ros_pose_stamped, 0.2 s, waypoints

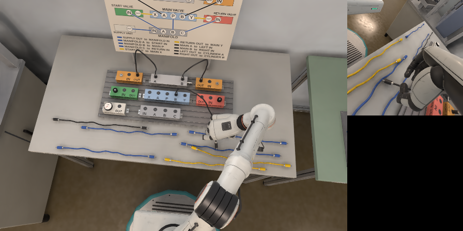R 543 -160 68, 9 2 -100, -19 98 0, 7, tips 25 46 154, 25 88 157, 9 62 105, -14 57 94, -30 56 84. Base. Camera 233 10 1230, 32 3 -95, 9 -100 0
pose: {position: {x: 0.5433, y: -0.1600, z: 0.0680}, orientation: {x: -0.096, y: 0.994, z: 0.004, w: 0.047}}
gripper: {position: 0.0075}
thumb: {thumb_x: 0.0246, thumb_y: 0.0459, thumb_z: 0.1543}
index: {index_x: 0.0249, index_y: 0.0876, index_z: 0.1566}
middle: {middle_x: 0.0092, middle_y: 0.0618, middle_z: 0.1048}
ring: {ring_x: -0.0140, ring_y: 0.0575, ring_z: 0.0938}
little: {little_x: -0.0305, little_y: 0.0555, little_z: 0.0843}
base: {forward: 0.0000, left: 0.0000, turn_left: 0.000}

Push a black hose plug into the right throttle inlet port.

pose: {position: {x: 0.5355, y: -0.1615, z: 0.0561}, orientation: {x: -0.095, y: 0.994, z: 0.005, w: 0.047}}
gripper: {position: 0.0063}
thumb: {thumb_x: 0.0238, thumb_y: 0.0459, thumb_z: 0.1544}
index: {index_x: 0.0248, index_y: 0.0872, index_z: 0.1564}
middle: {middle_x: 0.0088, middle_y: 0.0622, middle_z: 0.1051}
ring: {ring_x: -0.0141, ring_y: 0.0575, ring_z: 0.0940}
little: {little_x: -0.0300, little_y: 0.0548, little_z: 0.0835}
base: {forward: 0.0001, left: -0.0004, turn_left: 0.001}
